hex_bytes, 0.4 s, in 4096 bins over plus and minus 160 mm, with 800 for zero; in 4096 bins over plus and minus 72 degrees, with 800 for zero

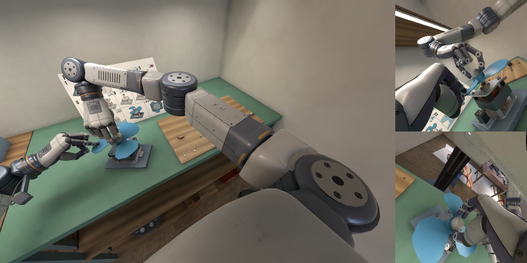R -299 366 324, 0 100 -2, 43 -2 -90, 37, tips 15 21 124, 24 73 125, 6 73 126, -10 41 66, -21 39 60. L -379 389 301, 56 57 59, -39 82 -42, 0, tips 21 -44 81, 17 -49 125, 6 -44 75, -10 -40 66, -22 -39 60. Base. Camera 511, 0 73 69, 100 0 0

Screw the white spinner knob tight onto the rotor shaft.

8098067FC800800800A0D7FE8217FD8007E78008007DA7F9800800800800800800800800800800800800FFF800800800800800800800800800800800800800800800800800800
